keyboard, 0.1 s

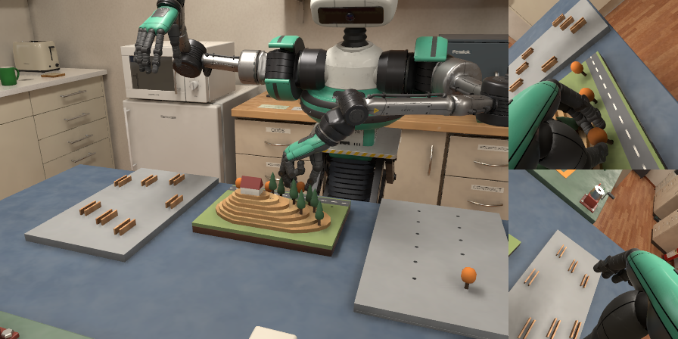R -215 129 1084, -1 100 0, -36 0 -93, 96, tips 15 -12 123, 21 106 124, 4 106 125, -13 107 122, -28 104 102. L 100 385 930, -2 100 3, 94 2 -35, 14, tips 15 -31 124, 24 -60 126, 6 -61 125, -10 -42 56, -22 -42 51. Base. Camera 453, -1 35 94, 100 2 0

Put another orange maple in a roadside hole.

L> f2 s1 x14
